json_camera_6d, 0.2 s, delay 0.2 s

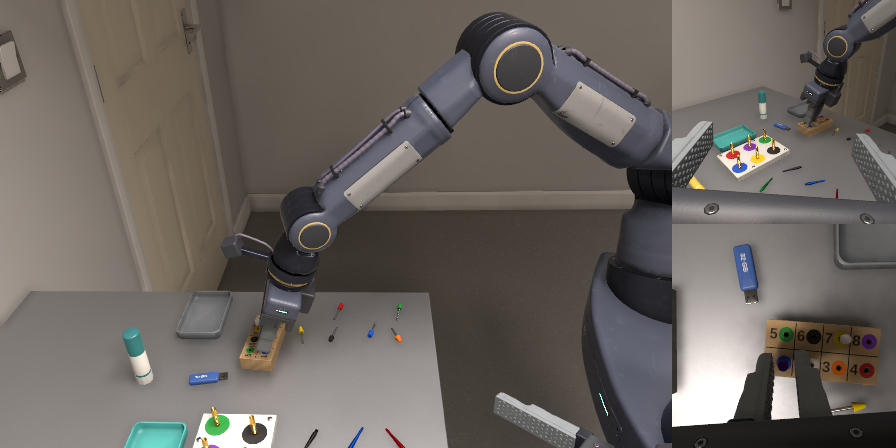R -108 173 856, -32 80 50, -1 -53 85, 16. L 117 188 481, -71 -28 64, 70 -30 65, 110. Camera 647, -4 -85 -53
{"right": {"position": [-0.108, 0.173, 0.856], "rotation": [-0.947, -0.266, -0.178, -0.010, -0.531, 0.848], "gripper": 0.016}, "left": {"position": [0.117, 0.188, 0.481], "rotation": [-0.012, -0.912, -0.409, 0.701, -0.299, 0.647], "gripper": 0.110}}

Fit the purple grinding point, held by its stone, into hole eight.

{"right": {"position": [-0.107, 0.179, 0.859], "rotation": [-0.947, -0.267, -0.178, -0.011, -0.530, 0.848], "gripper": 0.016}, "left": {"position": [0.117, 0.188, 0.481], "rotation": [-0.011, -0.913, -0.409, 0.701, -0.298, 0.647], "gripper": 0.110}}
